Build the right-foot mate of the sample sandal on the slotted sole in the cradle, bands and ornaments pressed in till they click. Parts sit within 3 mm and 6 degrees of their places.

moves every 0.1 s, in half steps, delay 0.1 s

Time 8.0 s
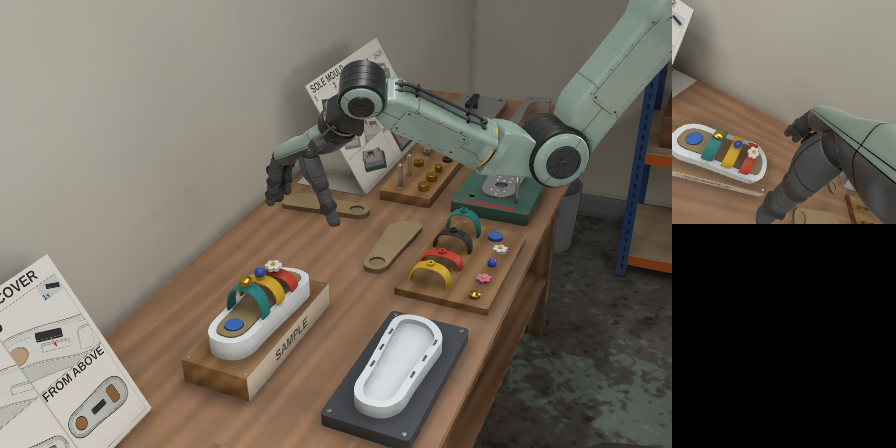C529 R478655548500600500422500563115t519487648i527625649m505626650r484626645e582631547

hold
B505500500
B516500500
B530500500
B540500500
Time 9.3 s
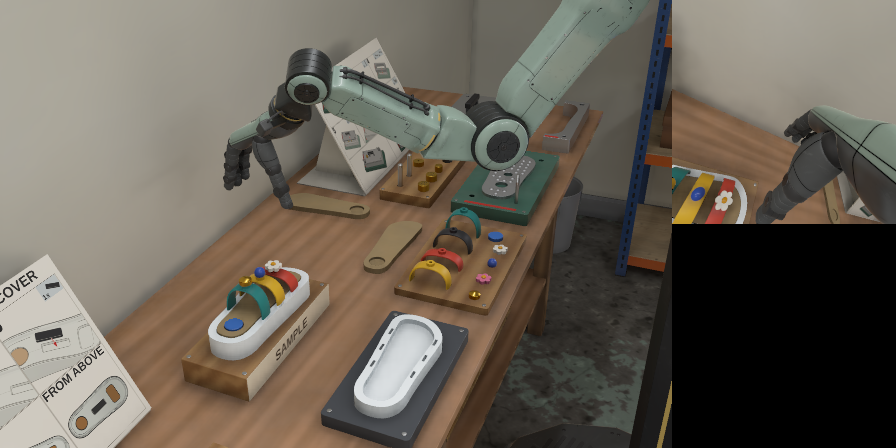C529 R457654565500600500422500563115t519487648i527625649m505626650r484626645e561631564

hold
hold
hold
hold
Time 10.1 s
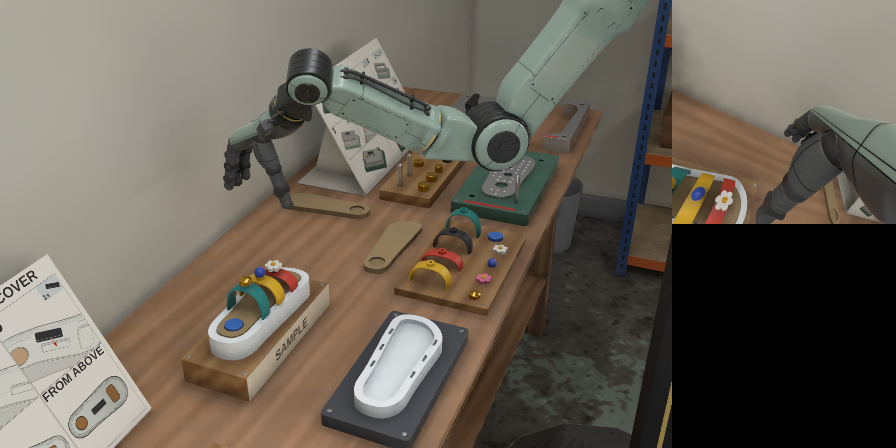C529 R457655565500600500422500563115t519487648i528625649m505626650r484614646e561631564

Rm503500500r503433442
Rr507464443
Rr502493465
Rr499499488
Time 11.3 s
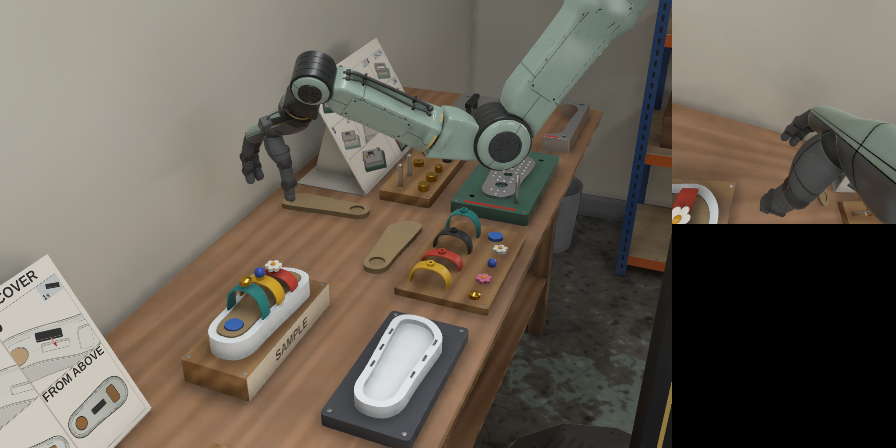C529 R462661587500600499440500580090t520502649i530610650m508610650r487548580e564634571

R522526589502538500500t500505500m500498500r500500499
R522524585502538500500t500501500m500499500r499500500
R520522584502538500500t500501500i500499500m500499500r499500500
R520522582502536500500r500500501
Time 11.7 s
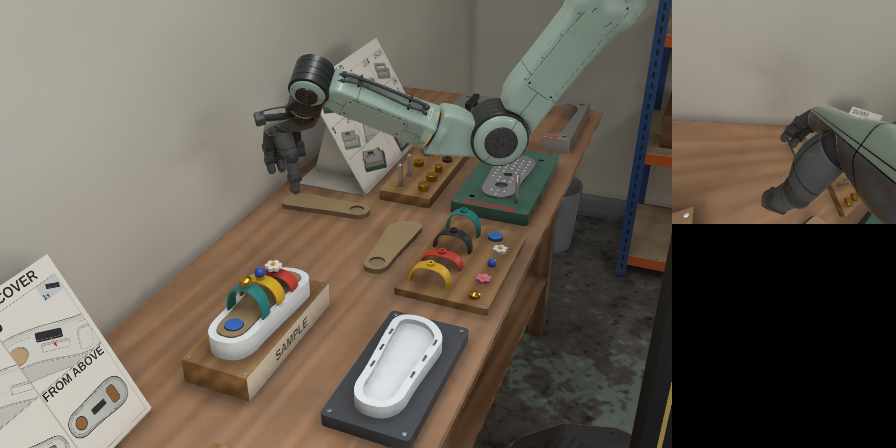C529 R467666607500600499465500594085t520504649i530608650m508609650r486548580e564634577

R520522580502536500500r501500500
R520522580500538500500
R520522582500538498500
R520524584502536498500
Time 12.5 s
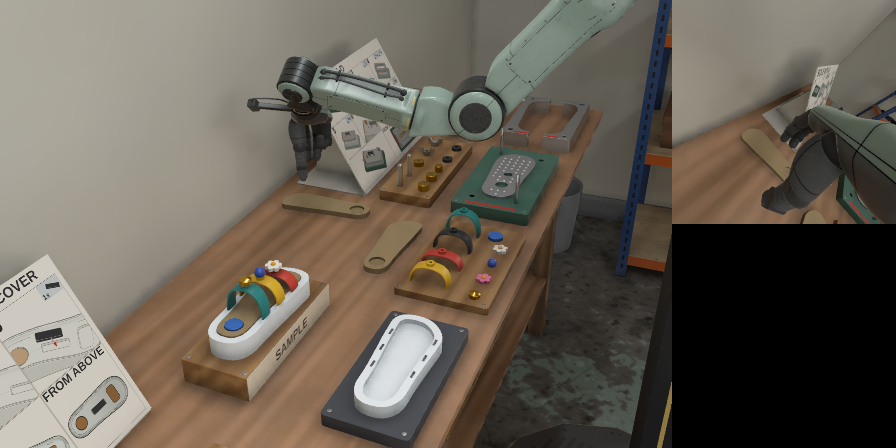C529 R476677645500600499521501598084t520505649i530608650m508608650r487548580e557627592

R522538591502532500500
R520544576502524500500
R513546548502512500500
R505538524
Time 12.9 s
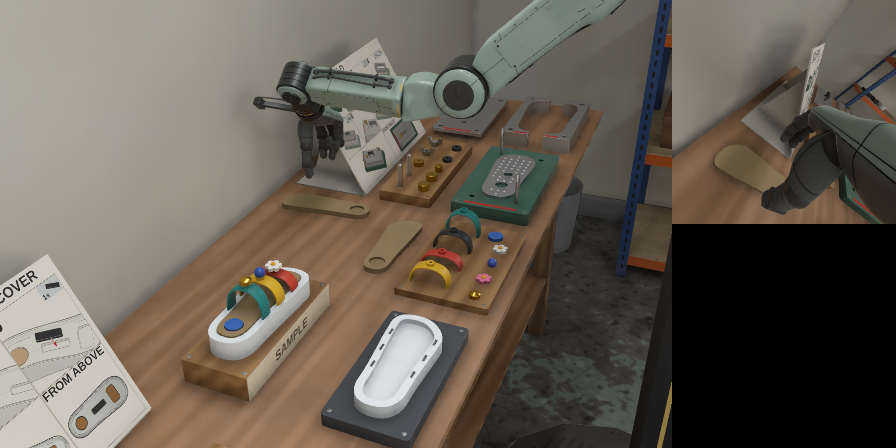C529 R480687661501600499539500592084t520505649i530608650m508608650r487548580e552620600

R502520508
R500504500
hold
hold
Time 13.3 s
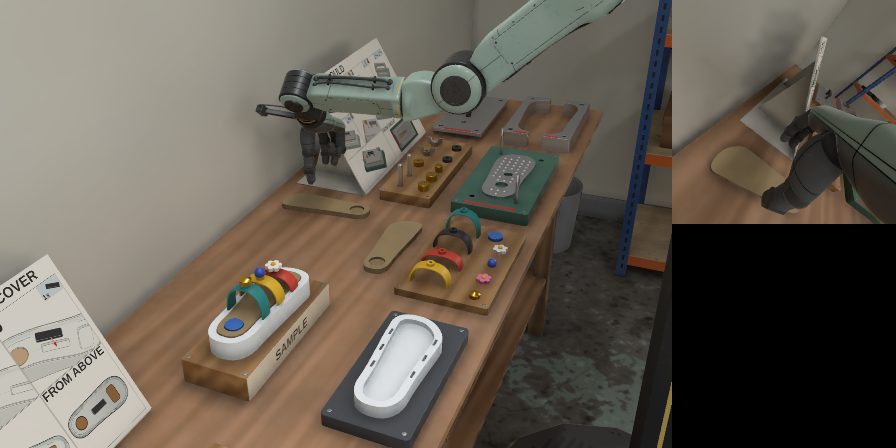C529 R480689662500600500539500592084t520505649i530608650m508608650r487548580e552620601

R500504500
R500514500e502516500
R500530500e502534500
R500544498e500544500
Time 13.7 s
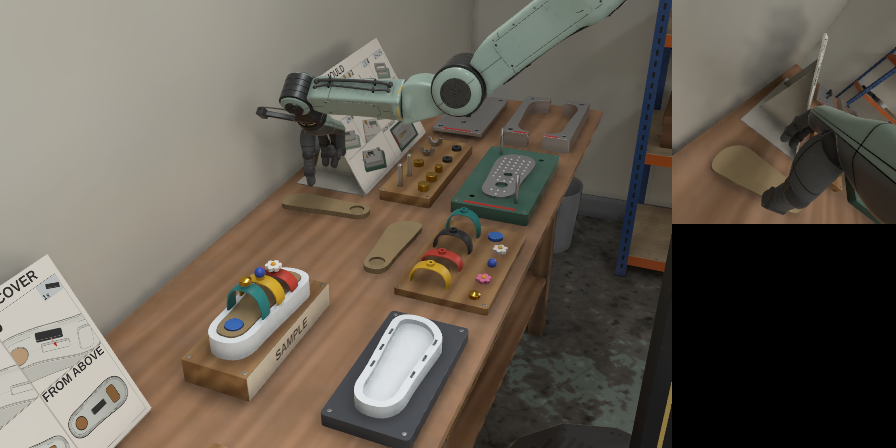C529 R481693662500600500538500592084t520505649i530608650m508608650r487548580e552623601

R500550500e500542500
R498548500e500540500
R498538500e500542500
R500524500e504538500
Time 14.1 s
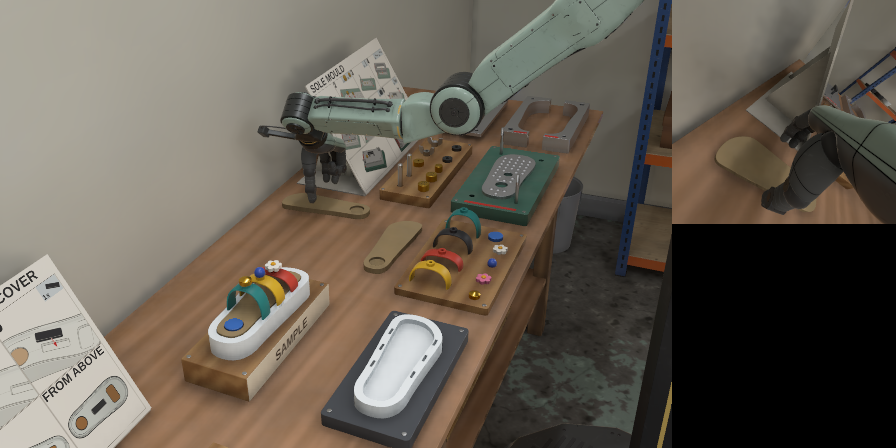C529 R480704662500600500538500592084t520505649i530608650m508608650r487548580e552632601

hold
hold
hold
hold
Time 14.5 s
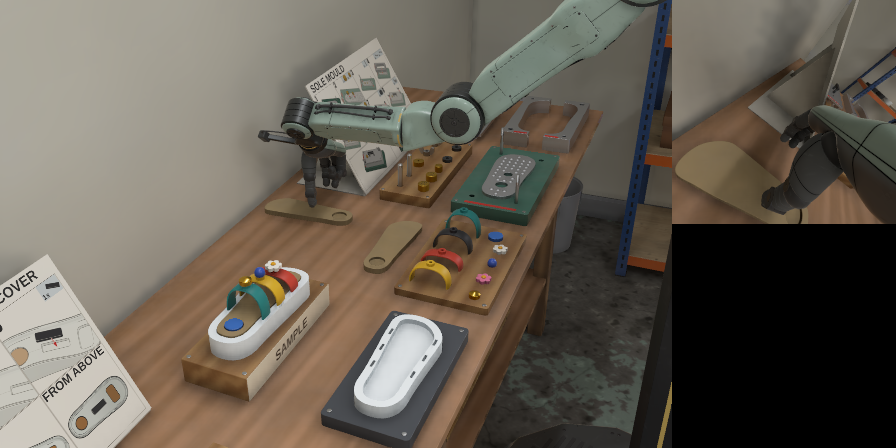C529 R480704662500600500538500592084t520505649i530608650m508608650r487548580e552635601

hold
R490496490500502500500
R478490481
R467484473500504500500
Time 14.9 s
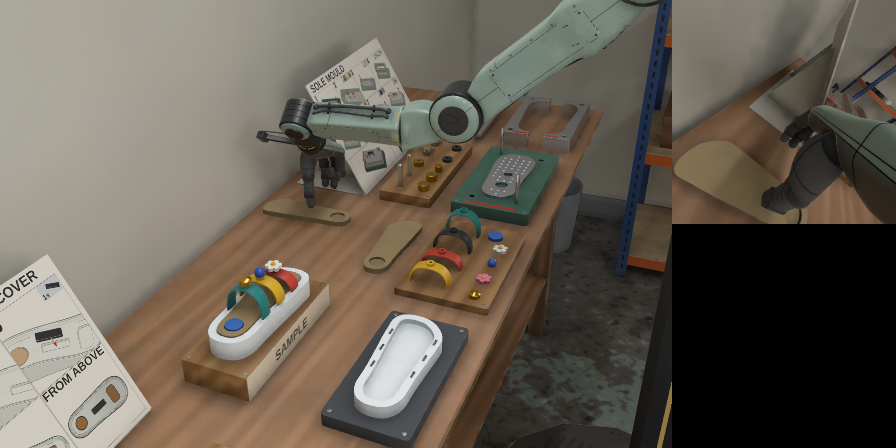C529 R478703660500600500539500592084t520505649i530608650m508608650r487548580e550633600

R467484471500504500500
R469484475
R478490481500502500500
R488494490
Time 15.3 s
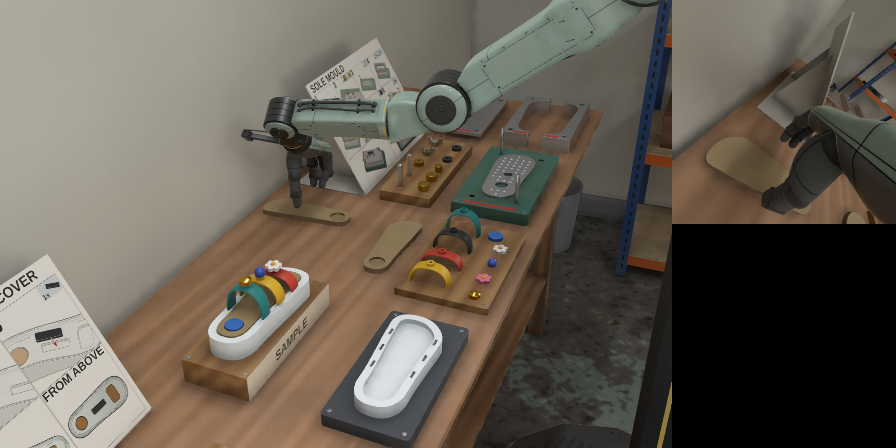C529 R472701654500600500541499591084t520505649i530608650m508608650r487548580e543626599

hold
hold
R500502500
R500510500e500510500
R500520500e502524500
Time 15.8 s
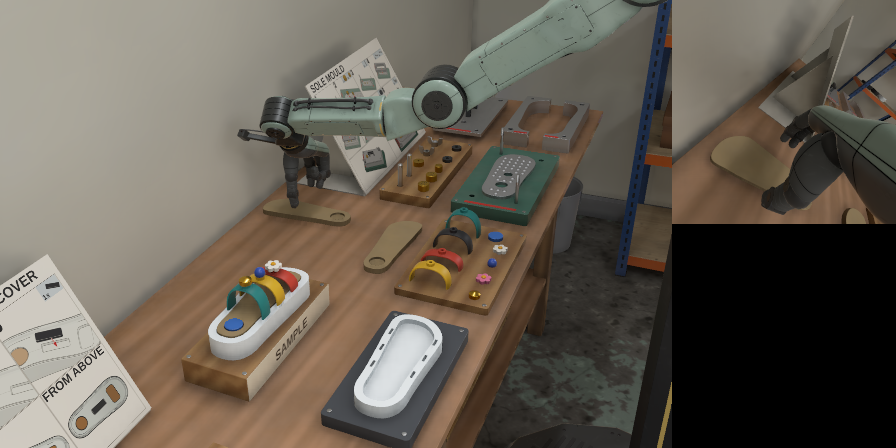C529 R471701654500600500542500591084t520505649i530608650m508608650r487548580e542626599

R500528500e502530500
R500520500e500522500
R500508500
hold
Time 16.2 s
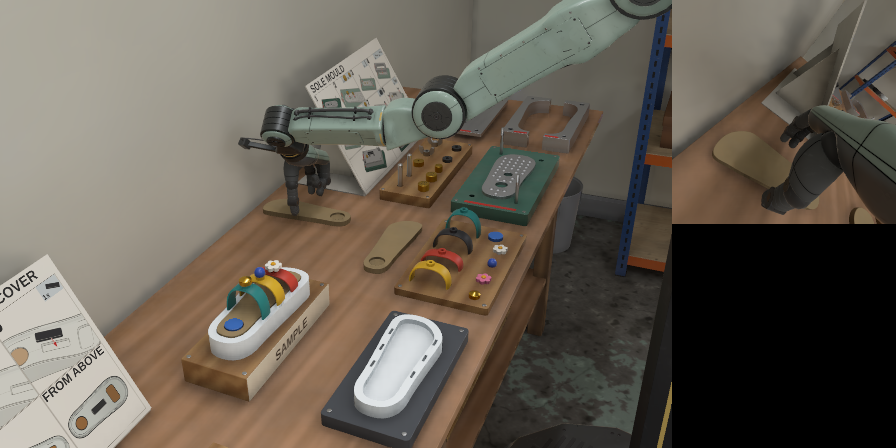C529 R471705654500600500542500591084t520505649i530608650m508608650r487548580e543631599

hold
hold
R498516498t500501500i500499500m500499500
R498530498498500500500t500504500i500495500m500495500
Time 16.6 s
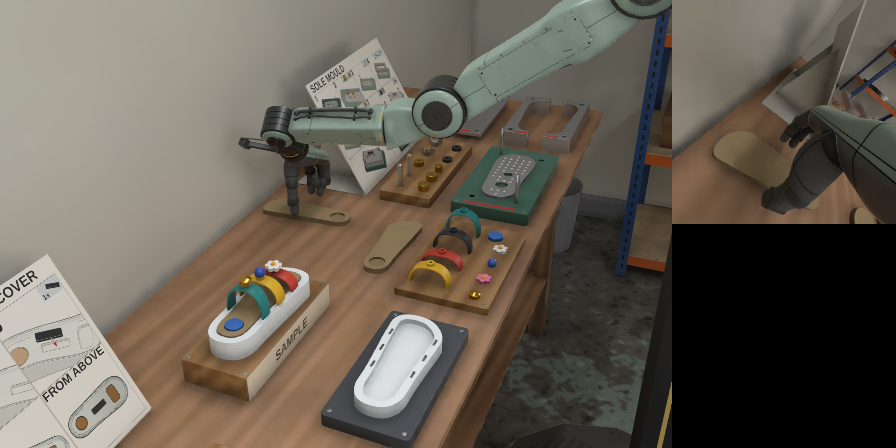C529 R471707654500600500542500591084t520505649i530607650m508608650r487548580e542630599

R498530500t500505500
R500522500t500505500i501495500m500495500
R500512500t500504500i501495500m500495500
R500504500t500504500i500495500m500495500
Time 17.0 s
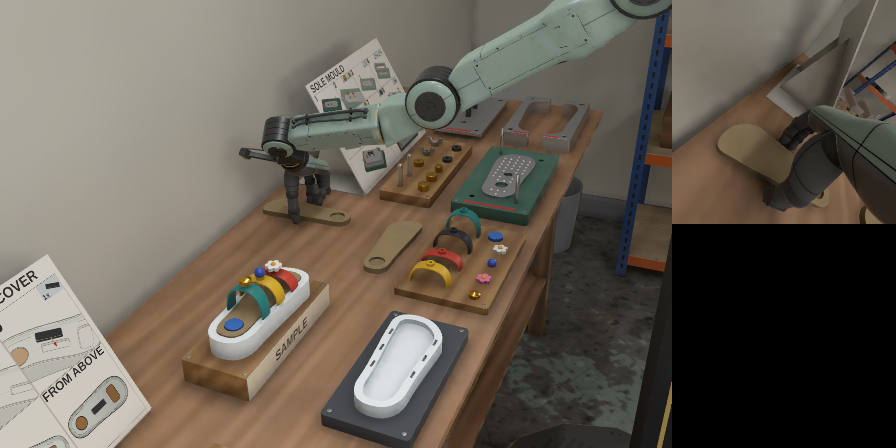C529 R471712654500600500542500591072t520510649i531601650m508602650r487548580e539626600

Rt500504500i500495500m500495500
Rt500504500i500495500m500495500
Rt500504500i500495500m500495500
Rt500504500i500495500m500495500
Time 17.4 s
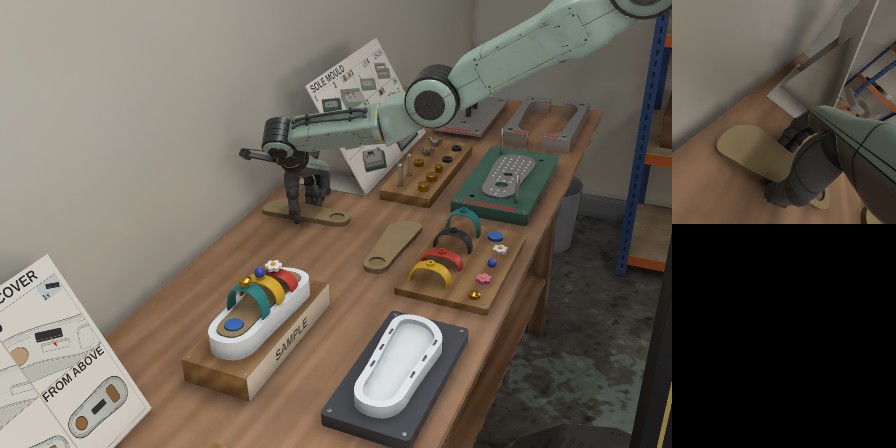C529 R471712654500600500542500591062t520515649i531595650m508596650r487548580e539626600

Rt500499500i499500500m500495500
Ri500501500m500495500
Rt500502500i500499500m500499500
Rt500507500i500497500r500500499
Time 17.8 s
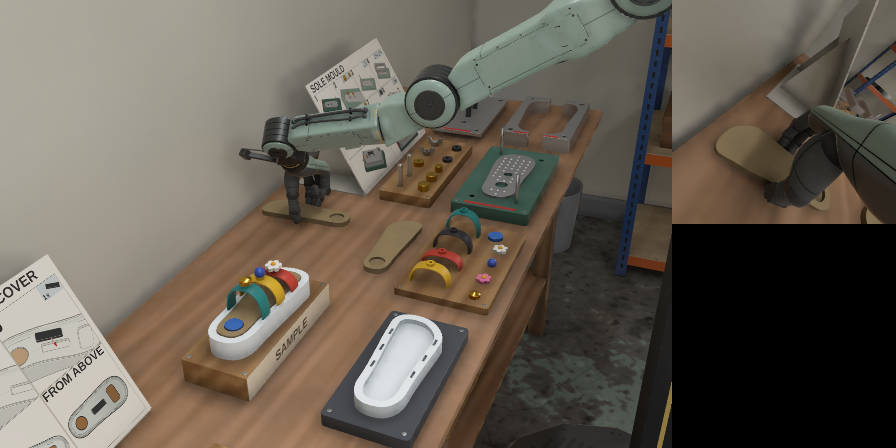C529 R471712654500600500542500591061t520513649i531595650m508592650r487548580e539626600

Rt500512499i500495499m500498499r500500496
Rt500510499m500497499
R500500500t500509499i500494499m500495499r500500496
R500492500m500494499r500500497
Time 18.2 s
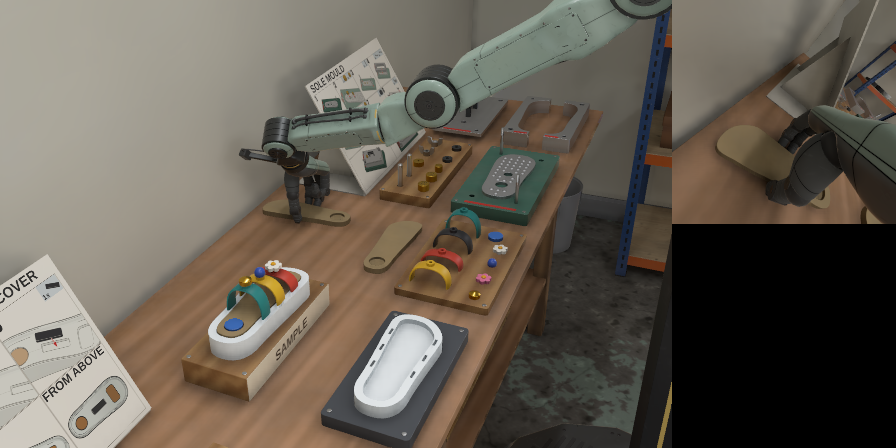C529 R471712654500600500542500591056t519517649i531593649m508592650r487548576e539626600

R500482500i499494500r500500497
R500466500i499495500m500496499r500500497
R500454500t501508499r500501497
R502448500r500501497
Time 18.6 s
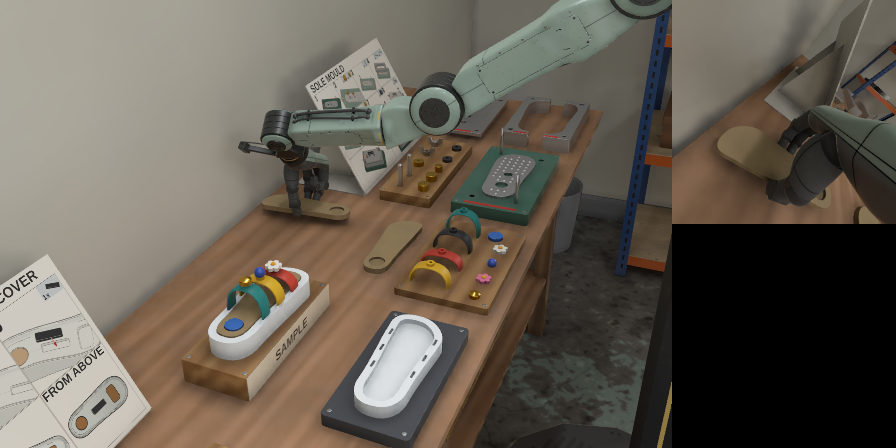C529 R471705654500600500542500591054t519518648i531592650m508590649r487549572e542630599

R500450500t501509499i500495499m500495499r500501497
R500470500500500500500
Rr499501498
hold
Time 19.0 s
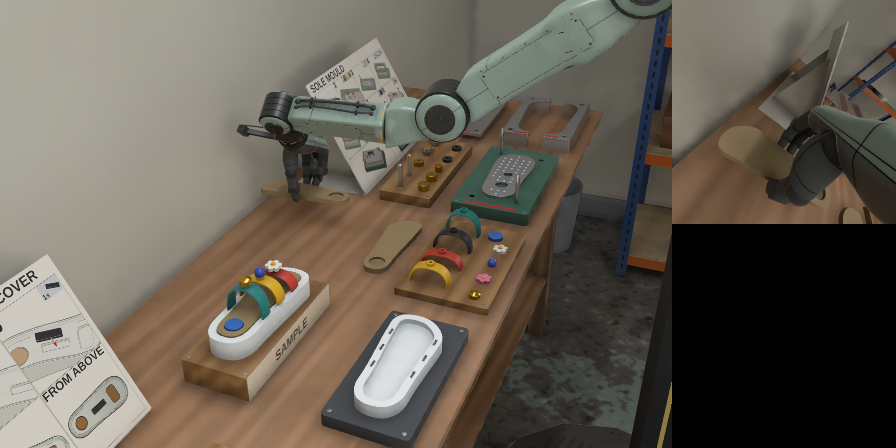C529 R471698654500600500542501591052t520519648i531590649m508589649r487550568e544632598

hold
R500498500r500502499
hold
B497500500
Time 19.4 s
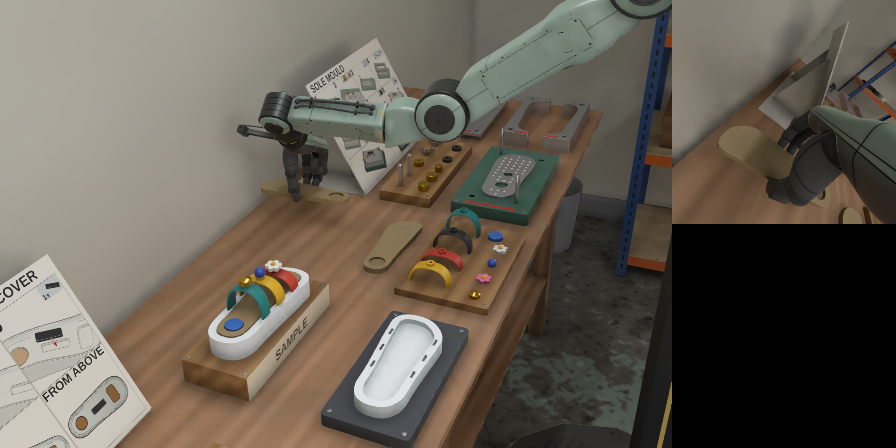C529 R471698654500600500542500591051t520520648i531590649m508589649r486552567e544632598

B488500500
Rt500509500i499495500m500496500 B476500500
B465500500
B455500501
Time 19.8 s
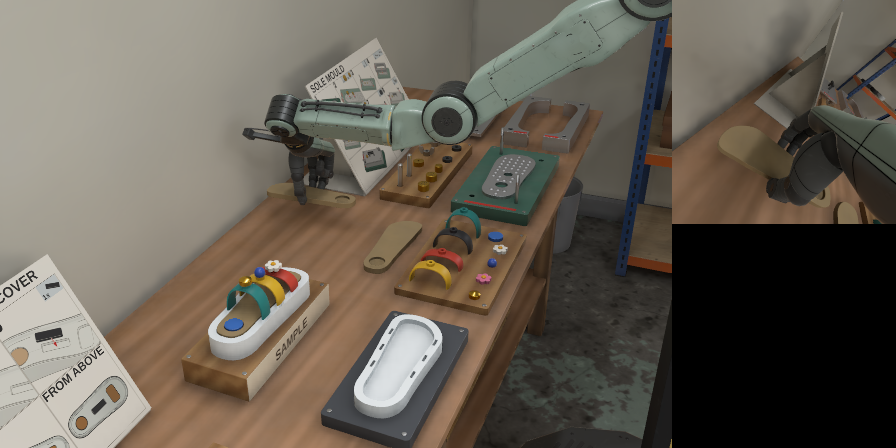C529 R478699648500600499542501591050t520520649i530590650m508589650r486552567e551632592

B449500501
B446500501
B447500501
B451500500
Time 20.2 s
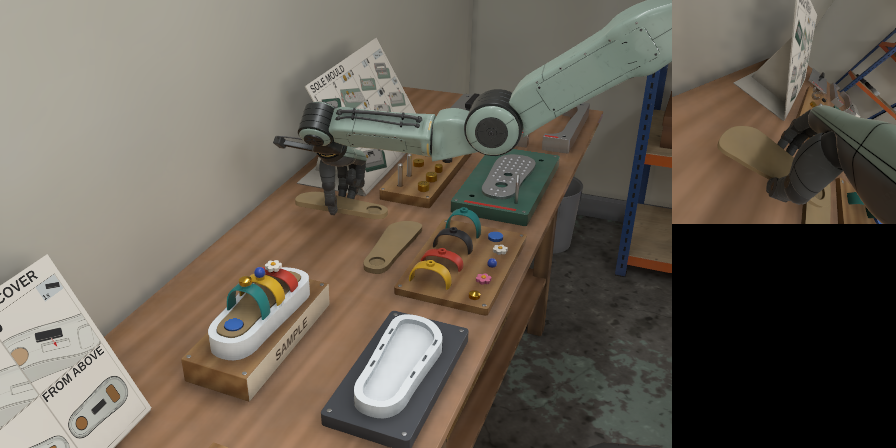C529 R496698633500600500541500591049t520521649i530590650m508588650r486552567e569632578

B458500500
B467500500
B479500500
hold
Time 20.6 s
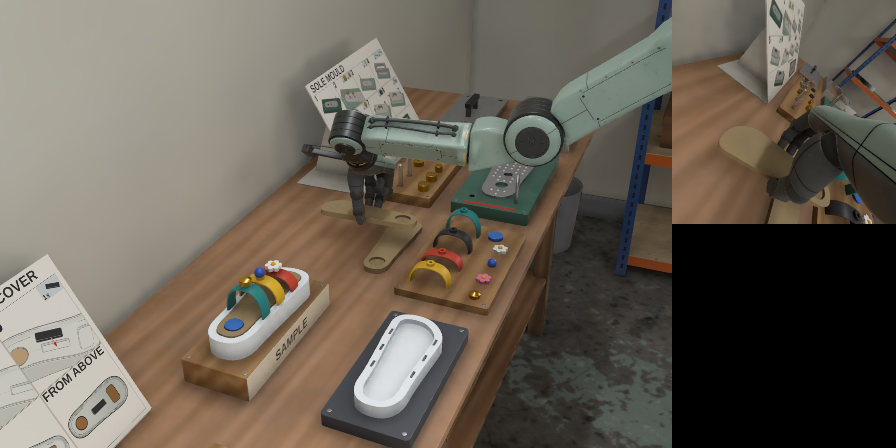C529 R508697623499600500541500591049t520521649i530589650m508588650r486552567e581632568

hold
hold
hold
hold
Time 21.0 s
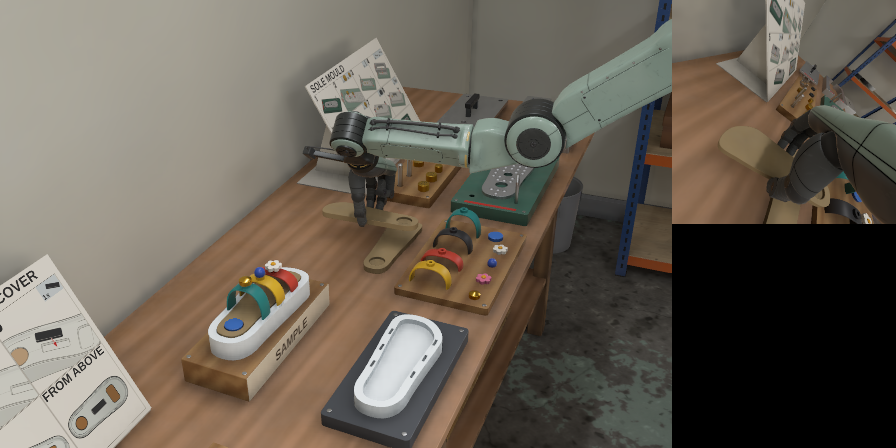C529 R507698624500600500541501591049t520521649i530589650m508588650r486552567e581632568

hold
hold
hold
hold
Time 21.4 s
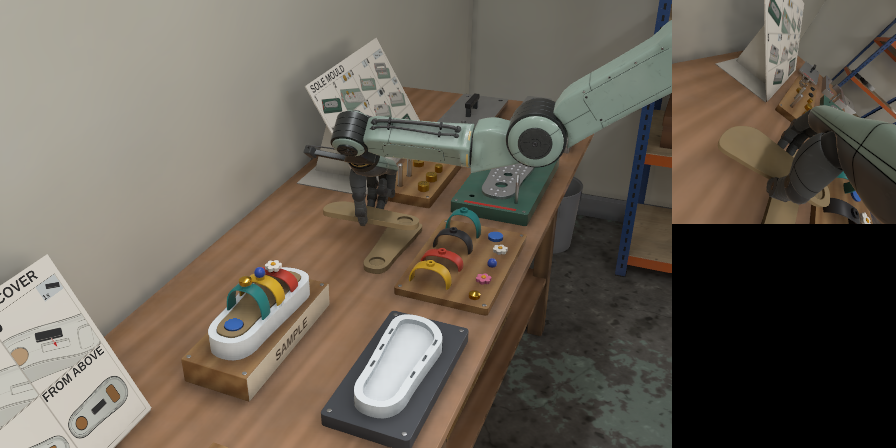C529 R508698624500600500541500591049t520521649i530589650m508588650r486552567e581632568

hold
R504480484
R505464470500496500500
R507470458500482500500
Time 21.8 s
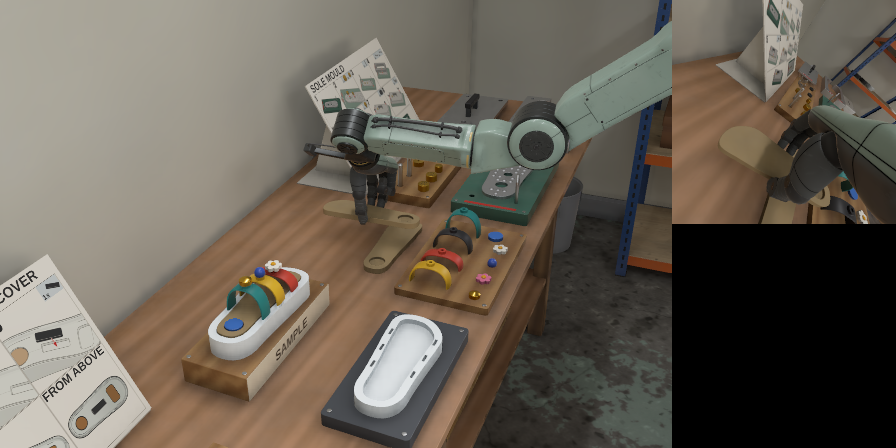C529 R508694620499600500540501592049t520521649i530589650m508588650r486552567e583635566

R509482450500468500500
R511486446500462500500
R513488438500456498500
R512494424500446498500
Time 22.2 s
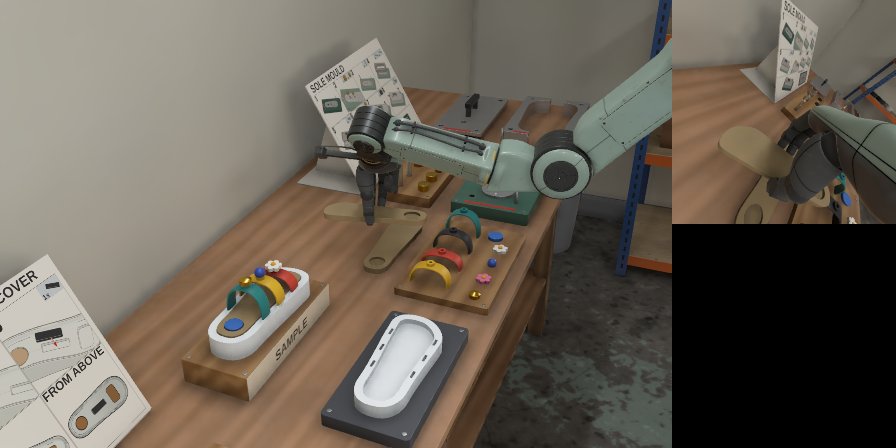C529 R510690608500600500513500599049t520521649i530589650m508588650r486552567e594647559

R514498414500440500500
R516498408500436500500
R516500404498434500500
R514500404498434500500
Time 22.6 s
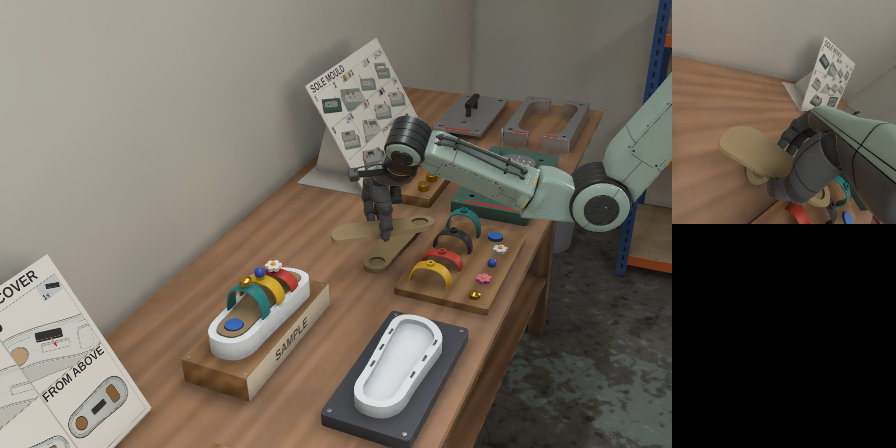C529 R513690588500600500466500594049t520521649i530589650m508588650r486552567e609658551

R512500402498432500500
R510500402498432500500
R510502402498432500500
R508500402498432500500
